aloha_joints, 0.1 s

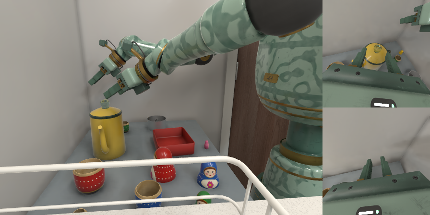R joints 46 7 -8 60 22 -61 -157, 716 -271 237, 77 -3 -64, -4 -100 1, 25. L joints 67 8 -94 74 22 -48 -94, 598 -78 227, 75 -41 -51, -49 -87 -1, 55. Torso joints 464. Base. Camera 492 508 345, -6 -96 -28, -100 7 -1
[1.175, 0.146, -1.633, 1.295, 0.389, -0.834, -1.647, 0.50, 0.796, 0.126, -0.143, 1.042, 0.380, -1.059, -2.739, 0.23, 0.464, 0.000, 0.000, 0.000]

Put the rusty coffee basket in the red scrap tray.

[1.161, 0.055, -1.649, 1.121, 0.356, -0.736, -1.669, 0.50, 0.796, 0.126, -0.143, 1.041, 0.380, -1.058, -2.739, 0.23, 0.464, 0.000, 0.000, 0.000]
